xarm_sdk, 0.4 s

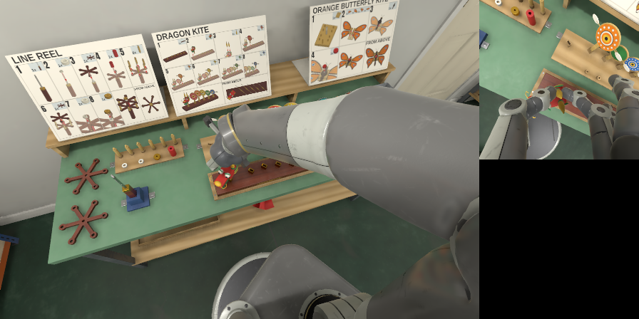R 243 471 188, 15 38 -92, 98 -16 9, 6, tips 0 -16 175, 30 95 176, 0 13 178, -30 95 176. Base. Head 40 59. Camera -8 200 782, 39 33 -86, 64 -77 0
arm.set_servo_cartesian([243.2, 471.3, 188.1, 174.2, -23.1, 83.3])
arm.set_gripper_position(33)
arm.move_thumb(0.0, -15.9, 175.4)
arm.move_index(30.3, 94.6, 176.1)
arm.move_middle(0.0, 13.3, 177.8)
arm.move_ring(-30.3, 95.3, 175.8)
base.move(0.0, 0.0, 0.0)
head.move(39.7, 59.2)

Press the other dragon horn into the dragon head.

arm.set_servo_cartesian([242.6, 471.4, 186.0, 174.4, -23.1, 83.2])
arm.set_gripper_position(0)
arm.move_thumb(0.0, 1.9, 167.2)
arm.move_index(30.3, 94.5, 176.1)
arm.move_middle(0.0, -14.0, 163.6)
arm.move_ring(-30.3, 95.0, 176.0)
base.move(0.2, 0.0, 0.0)
